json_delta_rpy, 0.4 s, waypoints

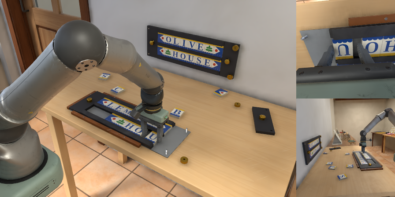R 411 -243 879, 0 0 -100, -1 100 0, 56. Base. Camera -205 -672 1512, 69 50 -53, 59 -81 0

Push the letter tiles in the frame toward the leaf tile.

{"arm": {"position": {"x": 0.0, "y": 13.2, "z": -0.1}, "rotation": {"roll": 0.2, "pitch": 0.0, "yaw": 0.0}}}
